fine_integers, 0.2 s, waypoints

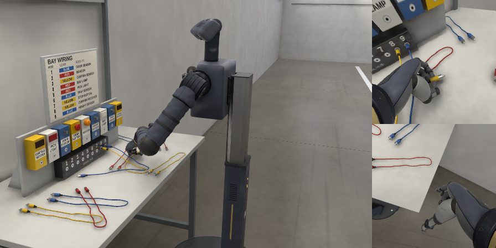R 314 -490 208, -50 21 -84, 84 -11 -53, 72, tips 15 -12 123, 15 106 124, 6 43 74, -10 40 67, -22 39 60. L 465 8 9, -7 -35 -93, -98 19 0, 1, tips 18 -34 106, 19 -57 107, 7 -43 68, -10 -40 60, -21 -39 54. Base. Camera -435 1806 803, 31 -91 -29, -95 -33 2
31431,-48987,20810,-19972,-16723,3515,7168,1510,-1229,12299,1529,10556,12375,602,4322,7399,-972,3975,6656,-2164,3927,5969,46494,806,872,18063,-21939,3326,120,1787,-3412,10558,1862,-5726,10738,662,-4339,6778,-982,-4015,5978,-2099,-3933,5424,0,0,0

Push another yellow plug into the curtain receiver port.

31395,-48975,20828,-19975,-16726,3514,7155,1493,-1193,12310,1539,10565,12407,595,4296,7448,-976,3977,6641,-2148,3929,5963,46808,321,3619,18641,-21334,3222,0,1880,-4258,10164,2050,-4819,10220,661,-4339,6478,-982,-4113,5686,-2093,-3978,5226,-2,0,0
